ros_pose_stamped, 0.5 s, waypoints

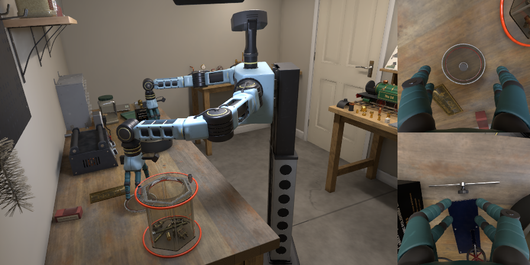R 620 -270 74, -3 -2 -100, -53 85 0, 42, tips 19 -29 131, 19 29 131, -19 29 131, -19 -29 131. L 489 467 82, 1 -1 -100, -3 100 -1, 112, tips 19 66 131, 19 -66 131, -19 -66 131, -19 67 131. Base. Camera 139 1324 642, 12 -92 -38, -99 -11 -6
right_pose: {position: {x: 0.6200, y: -0.2701, z: 0.0738}, orientation: {x: 0.273, y: -0.962, z: 0.005, w: 0.016}}
right_gripper: {position: 0.0419}
right_thumb: {thumb_x: 0.0186, thumb_y: -0.0290, thumb_z: 0.1308}
right_index: {index_x: 0.0186, index_y: 0.0291, index_z: 0.1310}
right_middle: {middle_x: -0.0186, middle_y: 0.0290, middle_z: 0.1310}
right_ring: {ring_x: -0.0186, ring_y: -0.0291, ring_z: 0.1310}
left_pose: {position: {x: 0.4892, y: 0.4673, z: 0.0815}, orientation: {x: -0.016, y: 1.000, z: -0.003, w: 0.003}}
left_gripper: {position: 0.1117}
left_thumb: {thumb_x: 0.0186, thumb_y: 0.0662, thumb_z: 0.1313}
left_index: {index_x: 0.0186, index_y: -0.0664, index_z: 0.1312}
left_middle: {middle_x: -0.0186, middle_y: -0.0660, middle_z: 0.1309}
left_ring: {ring_x: -0.0186, ring_y: 0.0666, ring_z: 0.1314}
base: {forward: 0.0000, left: 0.0000, turn_left: 0.000}

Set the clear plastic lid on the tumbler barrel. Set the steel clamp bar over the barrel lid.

right_pose: {position: {x: 0.6176, y: -0.2722, z: 0.0192}, orientation: {x: 0.298, y: -0.954, z: 0.006, w: 0.018}}
right_gripper: {position: 0.0421}
right_thumb: {thumb_x: 0.0186, thumb_y: -0.0286, thumb_z: 0.1308}
right_index: {index_x: 0.0186, index_y: 0.0298, index_z: 0.1311}
right_middle: {middle_x: -0.0186, middle_y: 0.0298, middle_z: 0.1311}
right_ring: {ring_x: -0.0186, ring_y: -0.0298, ring_z: 0.1311}
left_pose: {position: {x: 0.4915, y: 0.4673, z: 0.0142}, orientation: {x: -0.011, y: 1.000, z: 0.000, w: 0.000}}
left_index: {index_x: 0.0186, index_y: -0.0663, index_z: 0.1312}
left_middle: {middle_x: -0.0186, middle_y: -0.0659, middle_z: 0.1310}
left_ring: {ring_x: -0.0186, ring_y: 0.0665, ring_z: 0.1314}
